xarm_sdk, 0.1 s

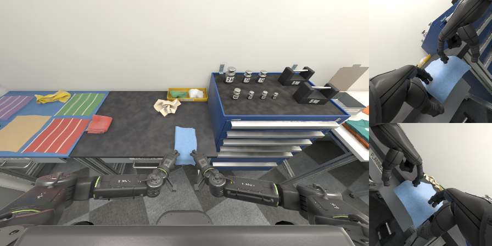R 401 -56 802, 41 17 -90, 83 34 44, 58, tips 12 4 105, 20 74 105, 5 75 105, -8 33 55, -18 33 50. L 402 49 802, 41 -16 -90, -83 33 -44, 57, tips 13 -4 105, 20 -75 105, 5 -75 105, -8 -34 55, -18 -33 50. Base. Head 0 50. Camera 129 0 1448, 64 0 -77, 0 -100 0
right.set_servo_cartesian([401.4, -56.2, 802.4, 153.7, 0.0, 112.5])
right.set_gripper_position(610)
right.move_thumb(12.3, 4.2, 104.8)
right.move_index(19.9, 74.4, 105.2)
right.move_middle(5.1, 74.8, 104.9)
right.move_ring(-8.3, 33.5, 55.4)
right.move_little(-18.2, 33.2, 50.3)
left.set_servo_cartesian([401.8, 49.4, 801.7, -153.7, 0.2, -111.7])
left.set_gripper_position(606)
left.move_thumb(12.8, -4.5, 104.7)
left.move_index(19.9, -74.6, 105.3)
left.move_middle(5.4, -74.5, 105.2)
left.move_ring(-8.4, -33.6, 55.1)
left.move_little(-17.8, -32.7, 50.2)
base.move(0.0, 0.0, 0.0)
head.move(-0.1, 50.1)

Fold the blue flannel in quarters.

right.set_servo_cartesian([404.0, -56.3, 800.0, 153.9, 0.1, 112.4])
right.set_gripper_position(609)
right.move_thumb(12.4, 4.2, 104.8)
right.move_middle(5.1, 74.6, 104.9)
right.move_ring(-8.3, 33.4, 55.3)
right.move_little(-18.1, 33.2, 50.4)
left.set_servo_cartesian([404.3, 49.4, 799.3, -153.8, 0.2, -111.7])
left.set_gripper_position(610)
left.move_index(19.8, -74.5, 105.3)
left.move_middle(5.4, -74.4, 105.3)
left.move_little(-17.2, -32.6, 50.1)
head.move(0.0, 50.1)
